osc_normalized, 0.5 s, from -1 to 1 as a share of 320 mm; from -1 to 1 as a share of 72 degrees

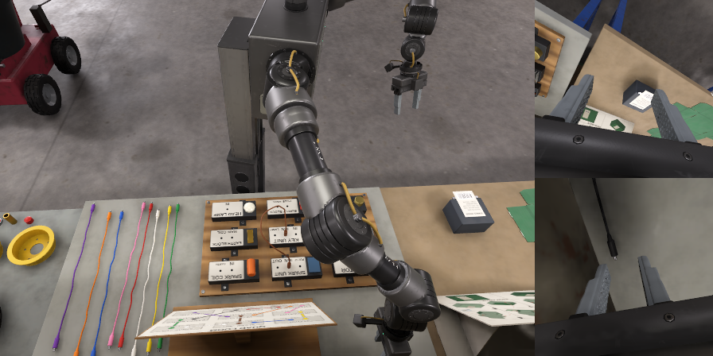R 425 -684 85, 3 -15 -99, -26 95 -15, 34. L 464 75 280, 20 -28 -94, 82 58 0, 70. Base. Camera 161 -914 1032, -12 60 -79, 98 21 0

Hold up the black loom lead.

[0.006, -0.045, -0.045, 0.000, 0.000, 0.000, 0.38, 0.000, 0.000, 0.000, 0.000, 0.000, 0.000, -0.26, 0.000, 0.000, 0.000]
